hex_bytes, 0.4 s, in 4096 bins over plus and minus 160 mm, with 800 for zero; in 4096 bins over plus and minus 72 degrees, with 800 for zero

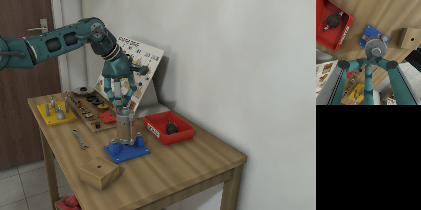R -109 339 810, 4 100 3, -84 5 -54, 8, tips 0 -13 152, 11 6 152, -11 6 153. Base. Camera 494, 1 39 92, 100 -2 0

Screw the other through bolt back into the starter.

7F67FD8248017FCC0EFFF80086C7C877C7B27AF88B7AB7A6800800800
